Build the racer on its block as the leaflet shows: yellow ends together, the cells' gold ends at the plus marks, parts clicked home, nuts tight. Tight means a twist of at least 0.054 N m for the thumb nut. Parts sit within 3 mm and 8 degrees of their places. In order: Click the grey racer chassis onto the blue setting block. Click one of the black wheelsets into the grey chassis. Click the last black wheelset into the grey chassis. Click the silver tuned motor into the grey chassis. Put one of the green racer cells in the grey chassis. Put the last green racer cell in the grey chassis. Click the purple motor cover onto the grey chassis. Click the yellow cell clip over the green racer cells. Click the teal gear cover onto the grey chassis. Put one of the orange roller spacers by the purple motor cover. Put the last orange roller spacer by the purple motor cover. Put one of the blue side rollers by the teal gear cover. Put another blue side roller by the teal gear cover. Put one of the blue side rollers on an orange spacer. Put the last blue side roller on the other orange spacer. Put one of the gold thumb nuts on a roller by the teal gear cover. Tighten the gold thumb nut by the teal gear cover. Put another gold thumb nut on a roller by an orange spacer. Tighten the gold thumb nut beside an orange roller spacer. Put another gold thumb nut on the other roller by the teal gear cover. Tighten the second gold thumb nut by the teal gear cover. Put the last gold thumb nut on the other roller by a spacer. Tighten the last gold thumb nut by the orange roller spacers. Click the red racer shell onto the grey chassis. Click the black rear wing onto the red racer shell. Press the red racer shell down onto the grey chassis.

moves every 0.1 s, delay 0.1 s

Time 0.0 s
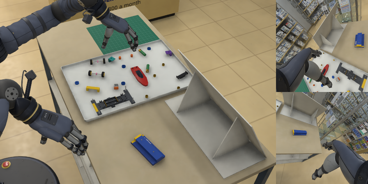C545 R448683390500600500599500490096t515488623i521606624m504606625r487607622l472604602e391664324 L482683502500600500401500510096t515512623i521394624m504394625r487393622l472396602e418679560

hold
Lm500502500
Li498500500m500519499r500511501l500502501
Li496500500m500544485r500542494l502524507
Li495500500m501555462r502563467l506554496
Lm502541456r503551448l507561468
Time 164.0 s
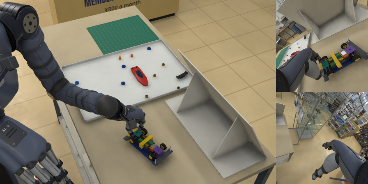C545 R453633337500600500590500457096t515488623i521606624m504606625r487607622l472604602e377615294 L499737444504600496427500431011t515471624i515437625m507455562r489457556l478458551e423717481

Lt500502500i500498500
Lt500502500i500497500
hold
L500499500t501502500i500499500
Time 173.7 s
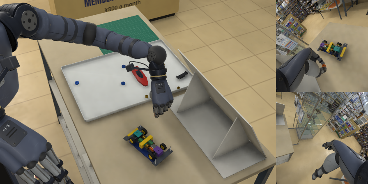C545 R453633337500600500590500457096t515488623i521606624m504606625r487607622l472604602e377615294 L520729453500600501484499599001t515465624i516443625m507455563r490457556l478458551e454685520

L518501450500503500500
L518501451499504499500
L516501455499503499500
L512501465500502499500
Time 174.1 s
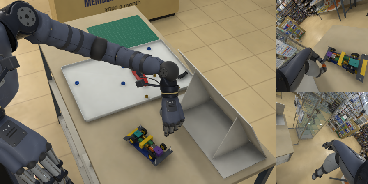C545 R453633337500600500590500457096t515488623i521606624m504606625r487607622l472604602e377615294 L527729434499600500488500599001t515465624i516443625m507455563r490457556l478458551e462688505

L509501475500502499500
L505500488
L501500496
hold
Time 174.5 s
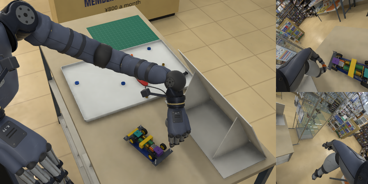C545 R453633337500600500590500457096t515488623i521606624m504606625r487607622l472604602e377615294 L530730425500600500490500600001t515465624i516443625m507455563r490457556l478458551e467688494

hold
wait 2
L500500501
hold
hold
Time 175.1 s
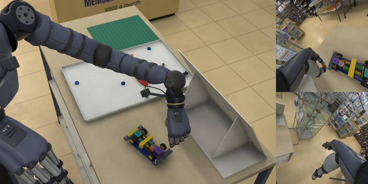C545 R453633337500600500590500457096t515488623i521606624m504606625r487607622l472604602e377615294 L530730425500600500490500600001t515465624i516443625m507455563r490457556l478458551e467688495

hold
L500504500
L501509500
L501510500
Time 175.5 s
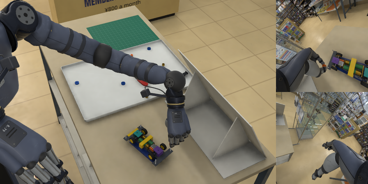C545 R453633337500600500590500457096t515488623i521606624m504606625r487607622l472604602e377615294 L530731425500600500490500600001t515465624i516443625m507455563r490457556l478458551e467688494

L500507500
hold
hold
hold
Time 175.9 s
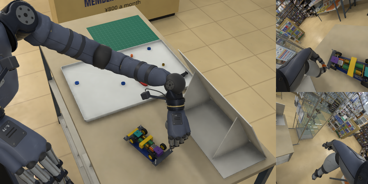C545 R453633337500600500590500457096t515488623i521606624m504606625r487607622l472604602e377615294 L530733425500600500490500600001t515465624i516444625m507455563r490457556l478458551e466689494

hold
L501501500
hold
L500500501
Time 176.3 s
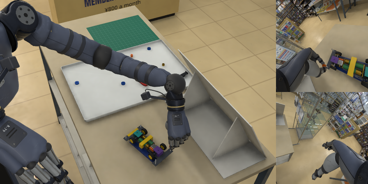C545 R453633337500600500590500457096t515488623i521606624m504606625r487607622l472604602e377615294 L530733425500600500490500600001t515465624i516443626m507455563r490457556l478458551e467689494

L498500501
L499500500
L500500499
hold
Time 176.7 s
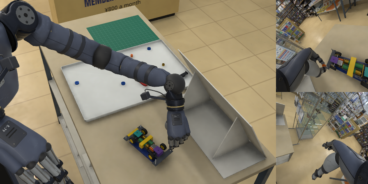C545 R453633337500600500590500457096t515488623i521606624m504606625r487607622l472604602e377615294 L530733425500600500490500600001t515465624i516443626m507455563r490457556l478458551e466689494

L501499499
hold
L500500500
L499500501
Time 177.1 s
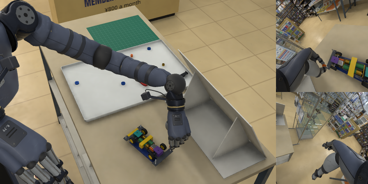C545 R453633337500600500590500457096t515488623i521606624m504606625r487607622l472604602e377615294 L530733425500600500490500600001t515465624i516443626m507455563r490457556l478458551e467689494

hold
hold
hold
L500505500
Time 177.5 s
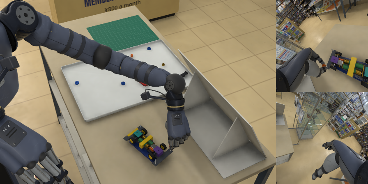C545 R453633337500600500590500457096t515488623i521606624m504606625r487607622l472604602e377615294 L530733425500600500490500600001t515464624i516443626m507455563r490457556l478458551e466689494

L500510500
L500513500
L500512500t500493498i501507498
L500507500t500498499i500502499
